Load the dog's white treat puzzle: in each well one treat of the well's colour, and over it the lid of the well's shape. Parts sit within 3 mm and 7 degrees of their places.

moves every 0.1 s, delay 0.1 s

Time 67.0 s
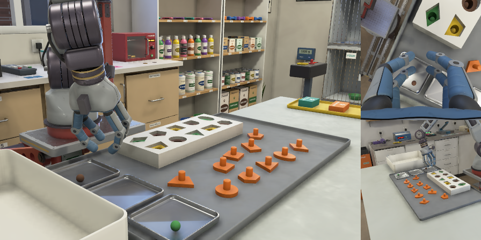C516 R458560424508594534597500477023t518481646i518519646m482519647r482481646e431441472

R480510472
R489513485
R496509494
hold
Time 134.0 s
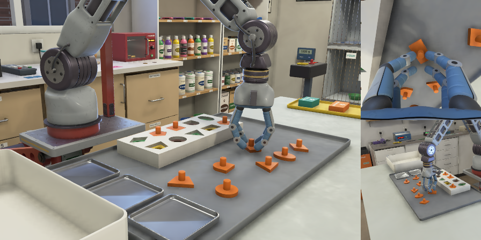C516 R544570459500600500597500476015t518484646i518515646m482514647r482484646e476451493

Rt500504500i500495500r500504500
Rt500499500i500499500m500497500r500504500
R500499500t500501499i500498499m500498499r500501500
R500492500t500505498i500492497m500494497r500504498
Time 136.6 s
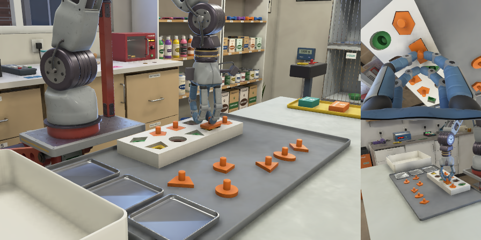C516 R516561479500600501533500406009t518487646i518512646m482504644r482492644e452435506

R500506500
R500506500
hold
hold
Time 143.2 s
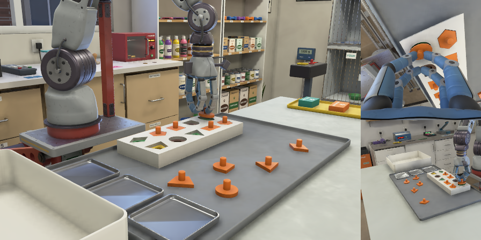C516 R515560502500600500546500411009t518487646i518512647m482506644r482494644e448433516

R500500500
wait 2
R500501499501499498500
R500502499501498497500
R500504499
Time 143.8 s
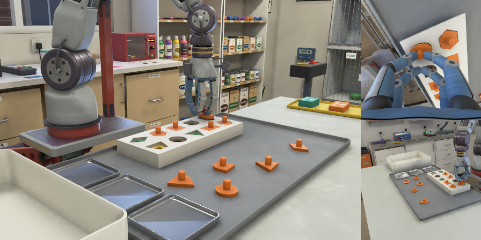C516 R515560501501600501547500412009t518487646i518512647m482506644r482494644e447433515

R500505500
R500506500
R500505500
R500504500
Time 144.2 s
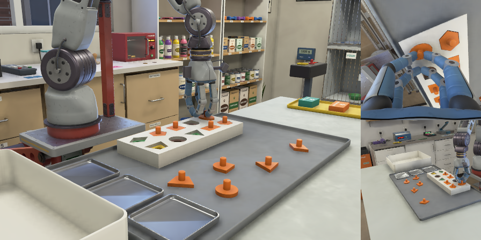C516 R515563501502600501548500412009t518487646i518512647m482506644r482494644e449433515

hold
hold
hold
Rt500505499i500493498m500497499r500503499
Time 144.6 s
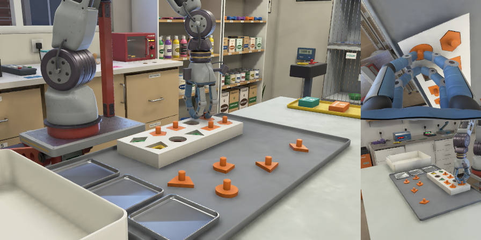C516 R515563501502600501548500412009t518487646i518512647m482506644r482494644e449433515

Rt500501500i500499500m500499500r500501500
Rt500499500i500501500m500501500r500499500
hold
Rt500499499i500501499m500501499r500499499
Rt500499500m500501500r500499500
Rt500495499i500505499m500505500r500495500
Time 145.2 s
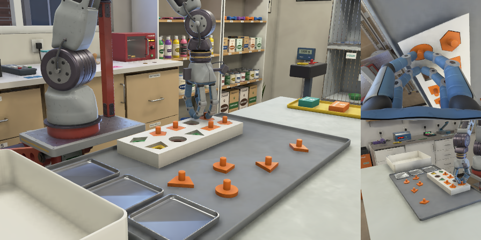C516 R515563501502600501548500412013t518485646i518514647m482508644r482492644e449433515

R500498499t500495500i500506500m500509502r500491502
R500491499i500505500m500509502r500491502
R503485494m500507502r500493502
R508484481m500504501r500496501
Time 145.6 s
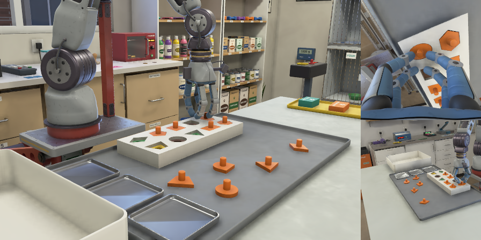C516 R515561501502600501548500412023t518481646i518519646m482516645r482484645e447432515

R513489467m500503501r500497501
R518495457
R521499451
R522500449
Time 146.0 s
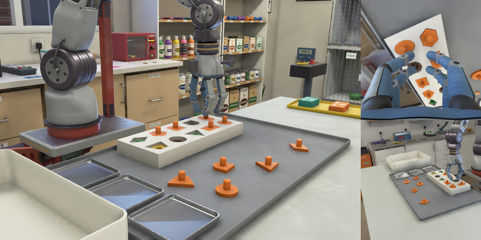C516 R521557487502600501548500412023t518480646i518520646m482519646r482481646e452435509

R522500449
R522500449499500501500
R522500449
R522500449
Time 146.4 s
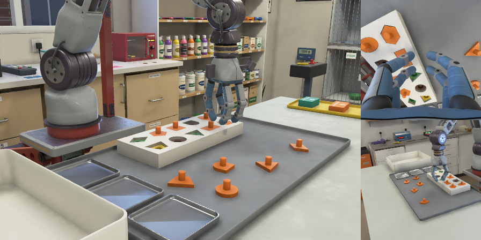C516 R530557465501600501548500412023t518480646i518520646m482519647r482481646e462441498

R521501448
R521501448499499501500
R521502451
R519508456
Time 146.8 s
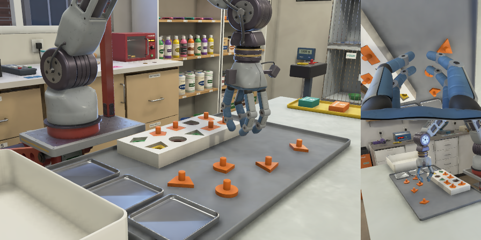C516 R539557444500600501548500412023t518480646i518520646m482519647r482481646e471450486

R515513465
R509518479
R504516492
R501509498
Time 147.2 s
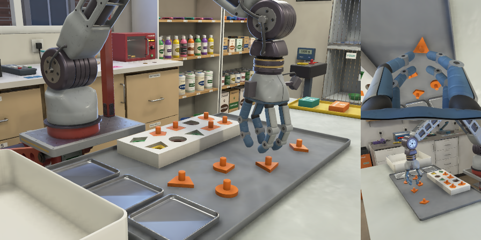C516 R544563431500600500548501413024t518480646i518520646m482519647r482481646e476457479

R500502500
hold
hold
R500506501
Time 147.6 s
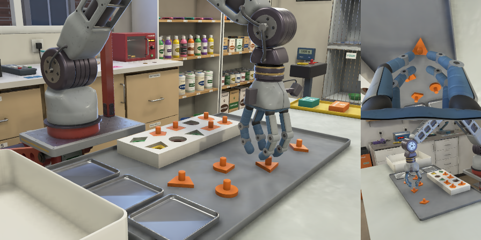C516 R545564431500600500548500412024t518480646i518520646m482519647r482481646e476457479

R499511502
R499514502500501500500
R500511501
R500508500
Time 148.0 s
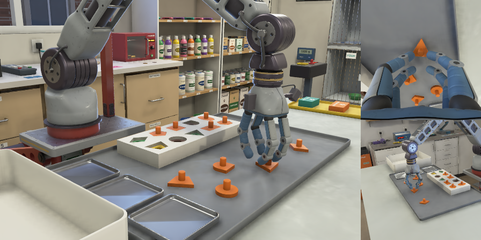C516 R544568432500600500548500412024t518480646i518520646m482519647r482481646e477459479

hold
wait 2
Rt500503500i500497500m500497500r500503500
Rt500504500i500496500m500495500r500505500
Rt500504500
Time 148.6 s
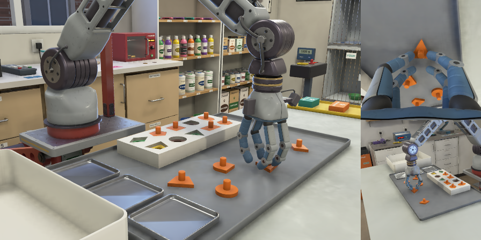C516 R544569432500600500548500412021t518482646i518519646m482518647r482482647e478459478

Rt500504500i500496500m500495500r500505500
Rt500504500i500496500m500495500r500505500
Rt500504500i500496500m500495500r500505500
Rt500504500i500496500
